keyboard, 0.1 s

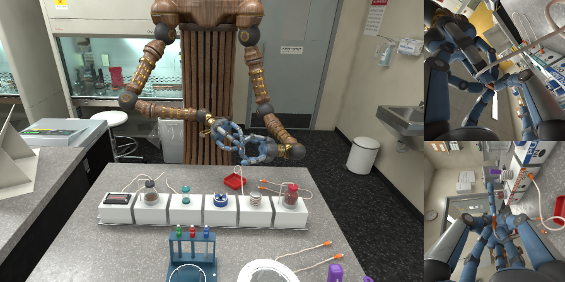R 134 577 1059, 61 19 -77, 52 65 56, 20, tips 0 -19 179, 20 0 179, 0 20 179, -20 0 179. L 138 582 1031, -99 -10 -8, -11 99 6, 6, tips 0 12 162, 116 0 177, -1 -13 162, -116 0 177. Base. Camera 812, 1 47 88, 100 -2 0

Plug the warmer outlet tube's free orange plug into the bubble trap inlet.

R> d1 x9 thumb 0 1 0 index -3 0 0 ring 1 0 0 L> x6
